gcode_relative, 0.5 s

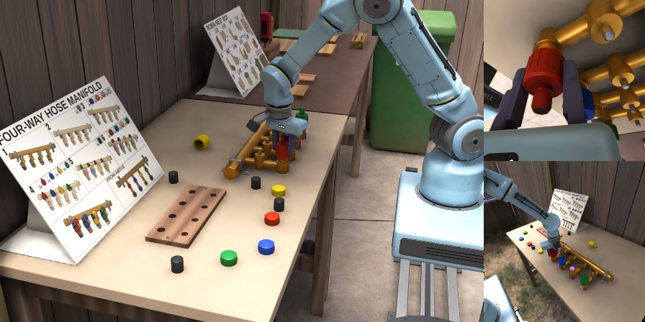R 509 28 70, 0 -1 -100, 95 -31 0, 36. Camera 204 1311 662, 27 -86 -44, -95 -30 0

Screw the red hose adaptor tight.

G91 G1 X-15.5 Y-11.7 Z0.7 A0.1 B-0.7 C-61.6 S26.8
